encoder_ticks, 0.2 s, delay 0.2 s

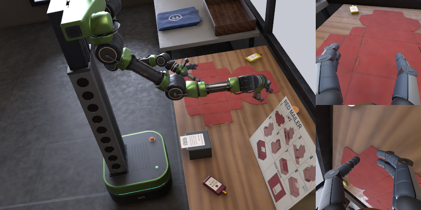R joints 10 40 54 51 -49 121, 822 -250 80, 36 21 -91, -79 -46 -42, 39, tips 0 -29 145, 12 27 146, -12 27 146. L joints -25 -16 118 22 -40 83, 527 47 76, 87 6 -50, 3 -100 -7, 126, tips 0 75 145, 12 -74 147, -12 -74 147. Torso joints 570. Base. Camera 240 -1450 1235, 0 74 -67, 98 -14 -15
2164,2500,2668,2630,1491,3426,39,0,-29,145,12,27,146,-12,27,146,1762,1865,3387,2304,1595,2987,126,0,75,145,12,-74,147,-12,-74,147,570,0,0,2048

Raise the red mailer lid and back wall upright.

2165,2499,2676,2626,1485,3433,39,0,-29,145,12,28,147,-12,28,147,1763,1866,3394,2301,1587,2991,126,0,75,145,12,-74,147,-12,-74,147,558,0,0,2048
